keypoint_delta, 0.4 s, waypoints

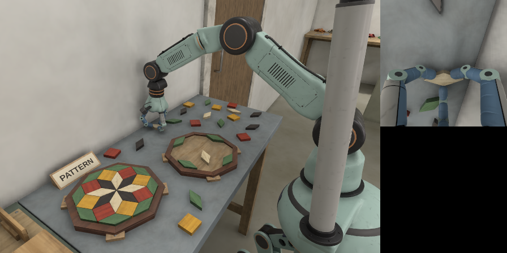R -126 517 903, -3 100 2, -55 -3 84, 32, tips 0 -24 132, 21 11 132, -22 12 132. Base. Camera 525, 2 49 87, 100 -3 0

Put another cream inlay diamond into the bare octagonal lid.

R502479497493500512508501487t500501499i496500499m504498498 B500500500
